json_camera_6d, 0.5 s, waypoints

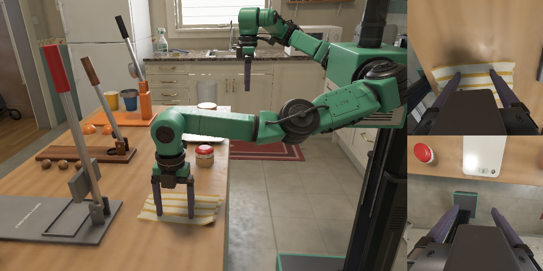R 160 -188 1070, 3 91 41, 10 -41 91, 80. L -72 193 731, 3 91 41, -99 -4 15, 70. Camera 485, -2 -91 -41
{"right": {"position": [0.160, -0.188, 1.070], "rotation": [-0.994, -0.017, 0.104, 0.102, -0.407, 0.908], "gripper": 0.080}, "left": {"position": [-0.072, 0.193, 0.731], "rotation": [-0.154, 0.413, -0.898, -0.988, -0.040, 0.151], "gripper": 0.070}}

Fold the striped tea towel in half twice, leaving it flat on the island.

{"right": {"position": [0.160, -0.189, 1.070], "rotation": [-0.994, -0.018, 0.104, 0.102, -0.406, 0.908], "gripper": 0.080}, "left": {"position": [-0.070, 0.202, 0.736], "rotation": [-0.154, 0.412, -0.898, -0.988, -0.042, 0.150], "gripper": 0.060}}
